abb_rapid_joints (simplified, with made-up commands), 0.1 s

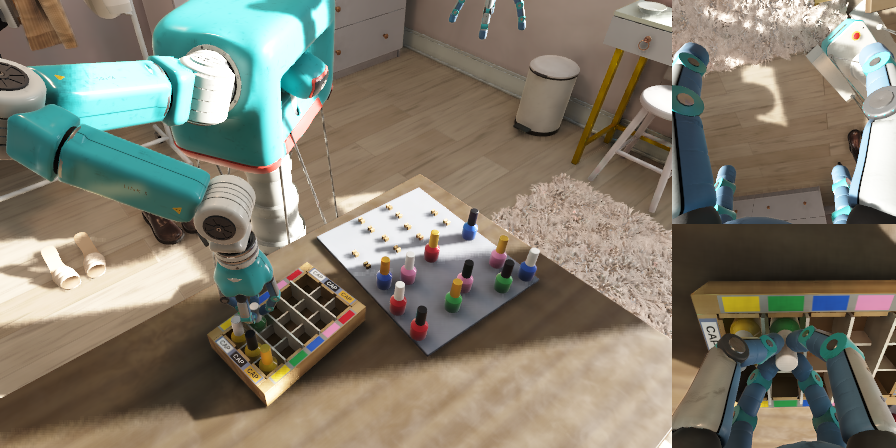R joints 80 129 -101 132 96 -62 -4, 232 -516 73, 3 1 -100, 94 33 3, 10, tips 0 -9 123, 12 0 123, 0 14 123, -11 0 122. L joints 114 57 -82 87 -63 98 -35, 476 194 302, 0 0 -100, 0 -100 0, 126, tips 0 73 123, 73 0 123, 0 -73 123, -73 0 123. Torso joints 374. Base. Camera 518 -907 692, -25 69 -68, 94 33 -1
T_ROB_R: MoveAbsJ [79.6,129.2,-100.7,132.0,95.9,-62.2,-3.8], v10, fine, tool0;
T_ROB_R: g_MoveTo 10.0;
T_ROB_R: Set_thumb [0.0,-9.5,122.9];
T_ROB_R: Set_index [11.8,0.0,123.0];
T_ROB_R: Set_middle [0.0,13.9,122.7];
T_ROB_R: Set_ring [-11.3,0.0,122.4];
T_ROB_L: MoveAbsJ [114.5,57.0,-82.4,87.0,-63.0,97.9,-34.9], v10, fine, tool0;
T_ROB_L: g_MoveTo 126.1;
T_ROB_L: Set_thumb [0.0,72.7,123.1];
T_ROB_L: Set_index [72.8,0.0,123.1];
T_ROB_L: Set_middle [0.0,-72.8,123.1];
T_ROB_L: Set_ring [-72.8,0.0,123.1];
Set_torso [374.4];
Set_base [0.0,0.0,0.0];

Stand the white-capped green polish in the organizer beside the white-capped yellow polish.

T_ROB_R: MoveAbsJ [79.6,129.2,-100.7,132.0,96.0,-62.2,-3.8], v10, fine, tool0;
T_ROB_R: g_MoveTo 13.2;
T_ROB_R: Set_thumb [0.0,-11.9,123.2];
T_ROB_R: Set_index [14.0,0.0,123.1];
T_ROB_R: Set_middle [0.0,16.2,122.9];
T_ROB_R: Set_ring [-13.8,0.0,122.6];
